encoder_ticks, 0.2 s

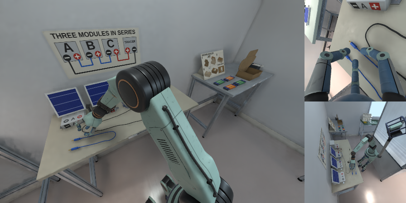R joints -3 24 98 66 38 69, 578 178 928, 37 59 -71, -30 -65 -70, 30, tips 0 -23 147, 20 12 147, -20 12 147. Torso joints 183. Base. Camera 38 150 1443, 54 -55 -63, -71 -70 0
2011,2320,3166,2802,2481,2830,30,0,-23,147,20,12,147,-20,12,147,183,0,0,2048

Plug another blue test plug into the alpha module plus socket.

1994,2352,3133,2796,2497,2875,30,0,-23,147,20,12,147,-21,11,147,183,0,0,2048
